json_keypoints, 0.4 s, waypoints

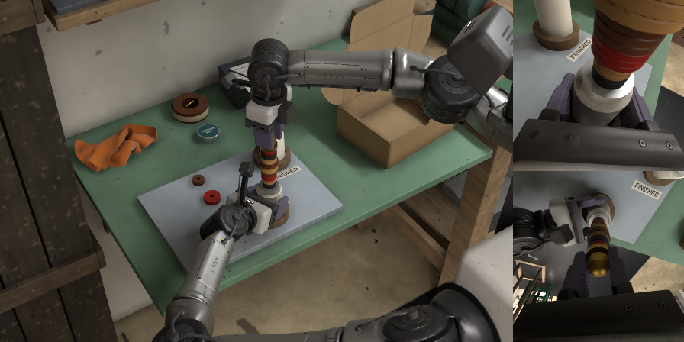R 600 135 1041, 0 0 -100, 50 -86 0, 26. L 600 135 861, 40 -85 -35, -91 -42 0, 58. Base. Camera -318 708 1989, 62 -37 -69, -52 -85 -1
{"right": {"points": [600.1, 135.3, 1160.9, 588.6, 155.3, 1040.9, 611.8, 115.4, 1040.9]}, "left": {"points": [553.0, 237.1, 902.6, 564.9, 118.5, 860.9, 636.0, 151.5, 861.3]}, "base": [0.0, 0.0, 0.000]}

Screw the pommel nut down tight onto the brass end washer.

{"right": {"points": [599.5, 135.0, 1161.2, 603.2, 144.6, 1041.2, 596.3, 125.9, 1041.2]}, "left": {"points": [552.7, 237.1, 903.1, 569.3, 120.8, 861.0, 631.4, 149.7, 861.3]}, "base": [0.0, -0.5, 0.000]}
